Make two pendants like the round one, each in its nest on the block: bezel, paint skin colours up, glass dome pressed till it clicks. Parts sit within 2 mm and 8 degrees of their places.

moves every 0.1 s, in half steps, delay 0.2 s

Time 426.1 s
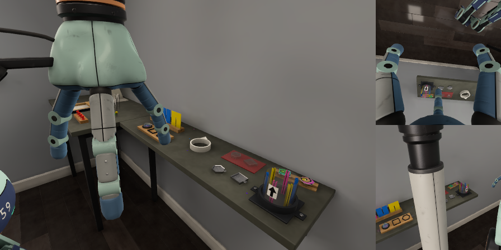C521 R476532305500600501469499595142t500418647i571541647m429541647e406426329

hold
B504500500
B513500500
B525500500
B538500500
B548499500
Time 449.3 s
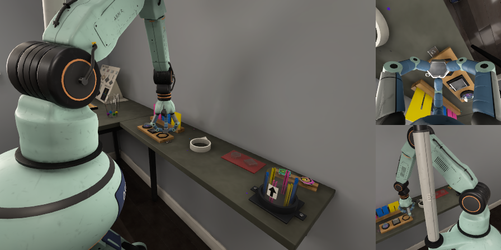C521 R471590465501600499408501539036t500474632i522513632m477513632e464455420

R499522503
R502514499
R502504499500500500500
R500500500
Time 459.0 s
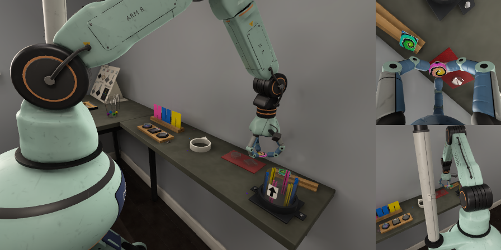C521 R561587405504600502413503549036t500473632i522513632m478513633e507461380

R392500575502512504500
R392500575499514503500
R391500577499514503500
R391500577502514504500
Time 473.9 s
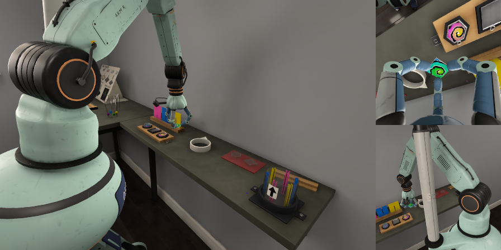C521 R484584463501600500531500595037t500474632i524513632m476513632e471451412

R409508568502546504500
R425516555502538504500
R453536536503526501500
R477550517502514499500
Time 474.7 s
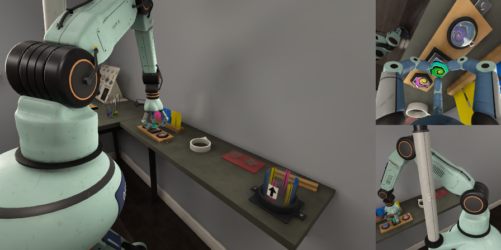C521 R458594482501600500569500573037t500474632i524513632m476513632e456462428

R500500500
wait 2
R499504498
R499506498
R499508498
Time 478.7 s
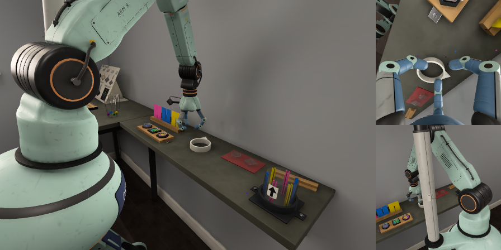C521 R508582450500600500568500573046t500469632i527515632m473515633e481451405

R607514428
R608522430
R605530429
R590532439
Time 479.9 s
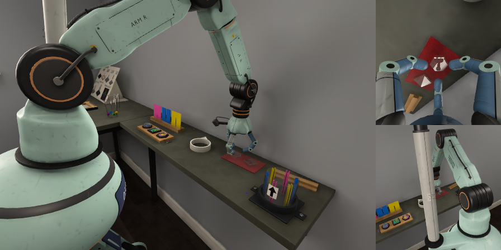C521 R548595424500600500568500574046t500469632i527515632m473515633e504464393

hold
R501508502t500499501m501500500
R499518503t500503499i495497498m506497497
R499518503t500502500i498499500m501500500
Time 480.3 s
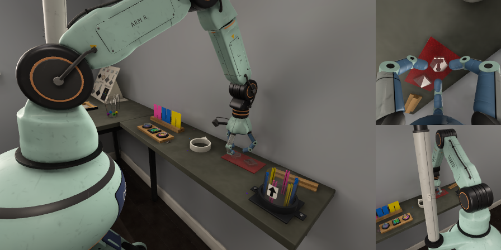C521 R548595424500600500568500574046t500469632i527515632m473515633e504465393

R500514500t500505498i493496497m507496497
R500510500t500500501i501501501m498501501
R500510500
R500512500i503502502
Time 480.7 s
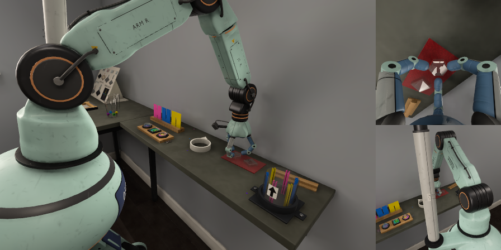C521 R548599424500600500568500574037t500472631i522513631m478513631e505467394

R500512500
hold
hold
hold
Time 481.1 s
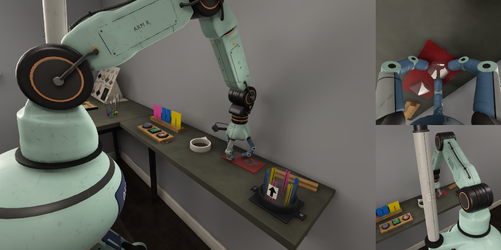C521 R548601424500600500568500574042t500471633i525514632m475514632e506469394

Rt500507499i496498500m504498500
hold
Rt500506500i496497500m504498500
Rt500498500i496497500m499500500
Rt500499499i498498499m502498499
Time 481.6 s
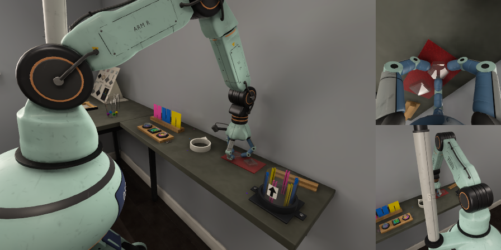C521 R548601424500600500568500574036t500476632i523513633m477513632e505469394

Rt500502498i495497497m505497497
Ri497499497
Rt500504499i497499498m505498498
hold
Rt500503499
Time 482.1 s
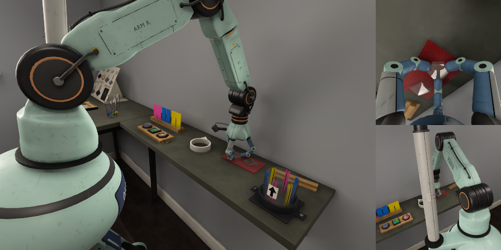C521 R548601424500600500568500574034t500475632i521512632m478513632e505469394

Ri496498499
R500494500m504497498
R500484500
R496468502
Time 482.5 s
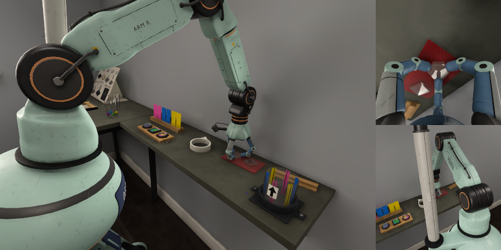C521 R548601424500600500568500574033t500476632i521512632m478513632e505468394

R493446504498500501500
R475442513
R451462528500502500500
R426484544500504500500
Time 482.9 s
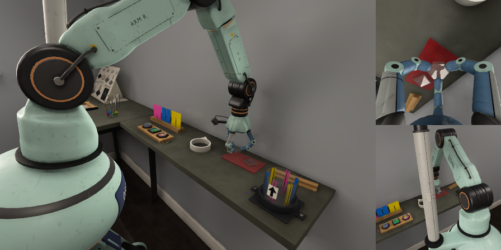C521 R546591426500600500568500574033t500476632i521512632m478513632e501461393

R404494555501504502500
R392498561501504502500
R390500562500506500500
R390500562500506500500t500503498i495498497m505496497
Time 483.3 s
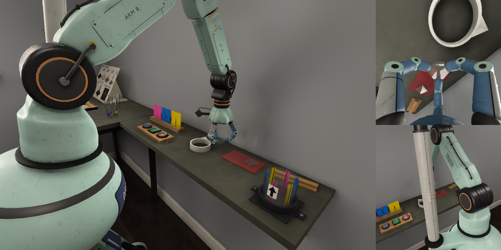C521 R529589435500600500570500572033t500476632i521512632m478513632e494456397

R387500564501504502500i495497497
R391500564501504502500t500504498m506496497
R390500562501506502500
R389500563501506502500
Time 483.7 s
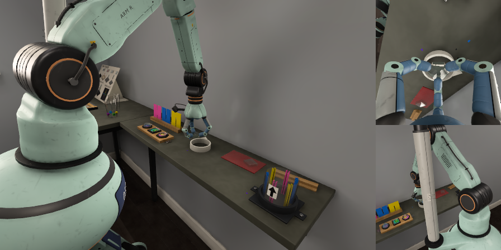C521 R501589449501600499573500569033t500476632i521512632m478512632e480453408

R390500562501504502500
R397500558501504502500
R416500546501504502500
R441506533
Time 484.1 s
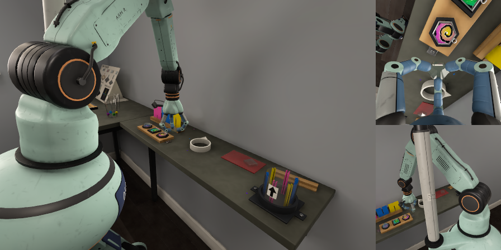C521 R478588462501600499575500566033t500476632i521512632m478512632e467453416

R467516519501502502500
R488522507
R498522501
R500516500
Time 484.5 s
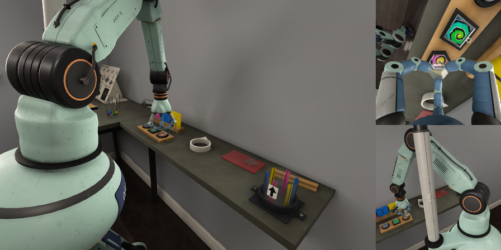C521 R469591467500600499576500565033t500476632i521512632m478512632e463455420

hold
R500502500
hold
hold
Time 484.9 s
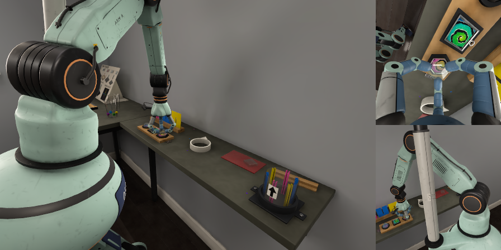C521 R469594467500600499576500565033t500476632i521512632m478512632e463457422

R500502500
R500506500500498500500
R503510501502496499500
R503508501
R500504500
R500504500
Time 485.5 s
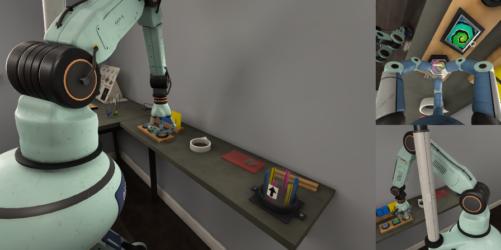C521 R469595467500600500575500566033t500476632i521512632m478512632e464458422

R500504500
R500504500
R500504500
hold
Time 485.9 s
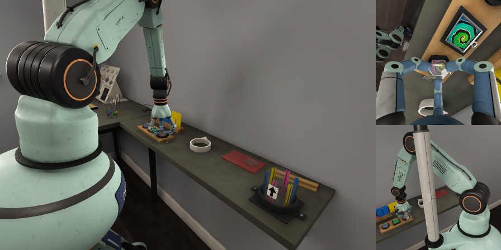C521 R469596467500600500575500566033t500476632i521512632m478512632e464459423

hold
Rm505496498
Rt500502499i498499499m503498499
Rt500499500i501500500m500501500
